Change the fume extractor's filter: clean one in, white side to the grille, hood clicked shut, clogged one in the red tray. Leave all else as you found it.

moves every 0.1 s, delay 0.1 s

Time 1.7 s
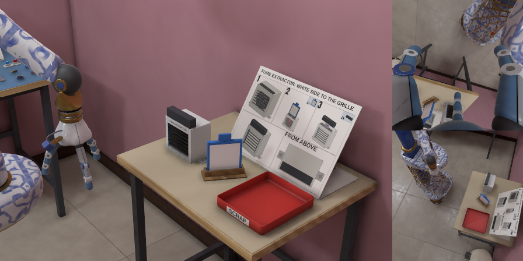C528 R423690557499600500449499586142t500418647i571541647m429541647e356585572

hold
B503500500
B510498500
B519496500
B527495500
B534494500
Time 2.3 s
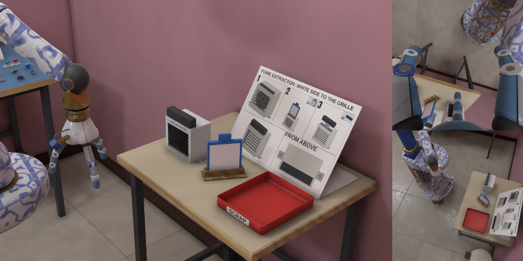C528 R432689560499600500449499586142t500418647i571541647m429541647e363585575

B539493500
B542492501
B542492501
B541493500
B537493500
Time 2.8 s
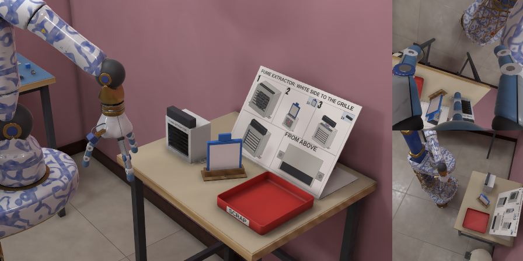C528 R452690568499600500448499586142t500418647i571541647m429541647e385585583

B531494500
B523496500
B514498500
hold
hold
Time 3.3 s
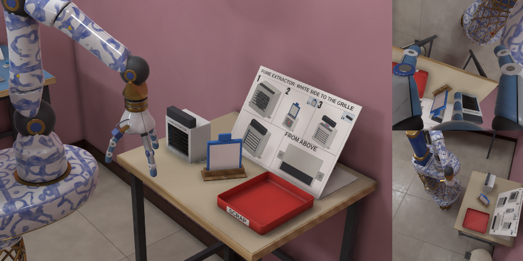C528 R463690572499600500448499586142t500418647i571541647m429541647e395585587

hold
hold
hold
hold
R502498507500503500500t500504500i497498500m503498500
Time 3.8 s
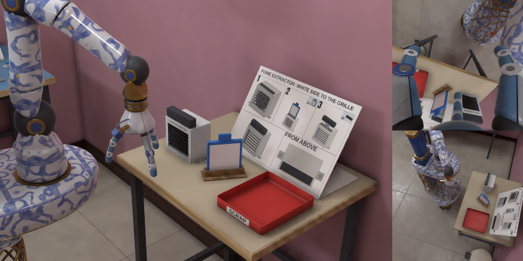C528 R462690572499600500448499586142t500418647i571541647m429541647e395585587

R505495515500507500500t500509500i492495500m508495500
R508491527500513500500t500512500i490494500m510494500
R511488538501519500500t500510500i491495500m509495500
R514487546501523500500t500507500i491495500m509495500
R514487549501524500500t500505500i491495500m509495500
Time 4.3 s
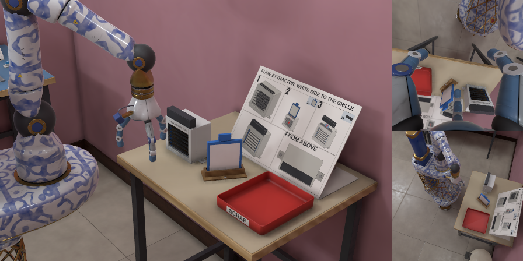C528 R467684588499600500475500597118t500433647i558533647m442533647e395585588

R515489550501524500500t500505500i491495500m509495500
R515492550501524500500t500506500i491495500m509495500
R516494550501524500500t500507500i491495500m509495500
R515496551501524500500t500508500i491495500m509495500
R515498551501524499500t500508500i490494500m510494500
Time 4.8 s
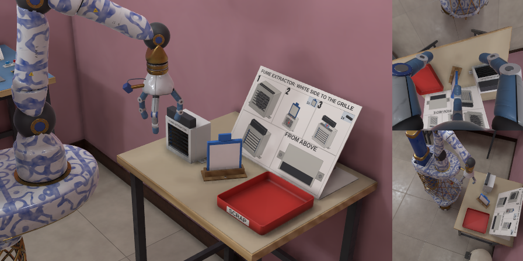C528 R476680616499600499521501598090t500443647i544526647m456526647e404586595

R516499551501524499500t500508500i490494500m510494500
R516500551501524500500t500508500i491495500m509495500
R516501551501525500500t500508500i495497500m505497500
R515501551501524499500t500511500i497498500m503498500
R515501549501523499500t500503499i494497498m506497498
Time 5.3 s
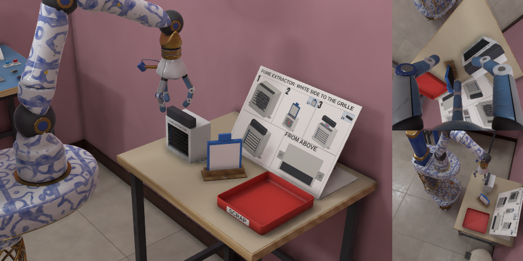C528 R484680644500600499563501578065t500456647i533519647m467519647e417591609

R512508539501519499500t500514496i481489493m519489493
R509514526501513499500t500504500i500500499m500500499
R505513513501507500500t500508499i495497499m505497499
R502510504t500498501i510505503m490505503
R500506500501500499500t500498501
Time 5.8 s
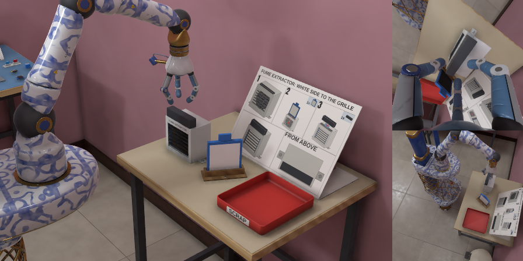C528 R488686657499600499578501562050t500465646i528516645m472516645e423596617

R500502499
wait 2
R500500500i500501500m500501500
hold
R500501500t500502500i498499500m502499500
R501504501t500505499i495497499m505497499
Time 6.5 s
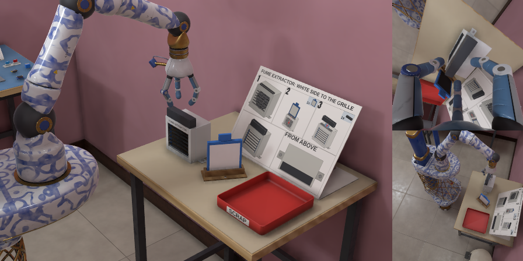C528 R488686657500600500578500562058t500463647i532518646m468518646e423595617

R502508502t500502500i499499500m501499500
R504515504
R505521505t500502501i499499501m501499501
R504521503t500503499i496498499m504498499
R502519501t500512496i485492495m515492495
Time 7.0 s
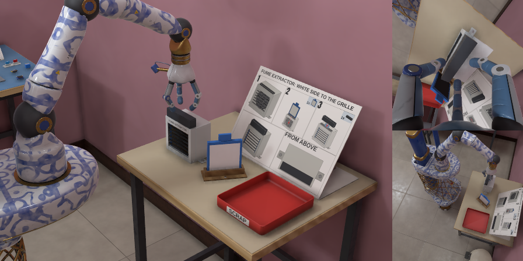C528 R490694659500600500578500562051t500467647i529517647m471517647e427599620

R500515500t500503499i497499499m503499499
R500511500t500507499i492495498m508495498
R500506500t500515495i485490493m515490493
R500502500t500524490i474484485m526484485
Ri479486487m521486487
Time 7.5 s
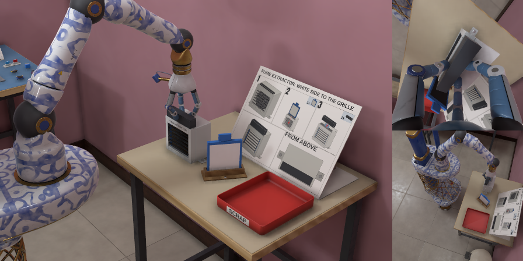C528 R490700659500600500578500562026t500475645i515511643m485511643e429600621

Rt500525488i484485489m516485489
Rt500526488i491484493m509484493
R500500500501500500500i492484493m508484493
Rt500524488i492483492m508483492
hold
